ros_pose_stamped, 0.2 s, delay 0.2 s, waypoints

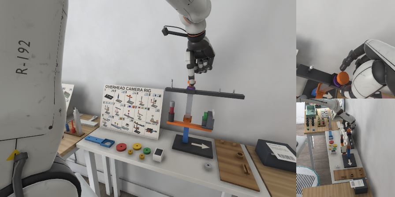R 688 37 368, 0 0 -100, 99 10 0, 21, tips 9 37 177, 34 95 178, 10 63 99, -14 58 89, -31 58 80. Camera 74 -211 481, 72 62 -31, 65 -76 1
pose: {position: {x: 0.6875, y: 0.0365, z: 0.3682}, orientation: {x: 0.670, y: 0.742, z: -0.002, w: 0.000}}
gripper: {position: 0.0208}
thumb: {thumb_x: 0.0092, thumb_y: 0.0371, thumb_z: 0.1766}
index: {index_x: 0.0336, index_y: 0.0950, index_z: 0.1782}
middle: {middle_x: 0.0096, middle_y: 0.0634, middle_z: 0.0987}
ring: {ring_x: -0.0139, ring_y: 0.0577, ring_z: 0.0886}
little: {little_x: -0.0308, little_y: 0.0578, little_z: 0.0796}

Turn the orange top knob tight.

pose: {position: {x: 0.6876, y: 0.0355, z: 0.3685}, orientation: {x: 0.674, y: 0.739, z: 0.000, w: 0.001}}
gripper: {position: 0.0002}
thumb: {thumb_x: 0.0074, thumb_y: 0.0578, thumb_z: 0.1761}
index: {index_x: 0.0373, index_y: 0.0744, index_z: 0.1752}
middle: {middle_x: 0.0096, middle_y: 0.0633, middle_z: 0.0988}
ring: {ring_x: -0.0140, ring_y: 0.0576, ring_z: 0.0886}
little: {little_x: -0.0301, little_y: 0.0578, little_z: 0.0788}
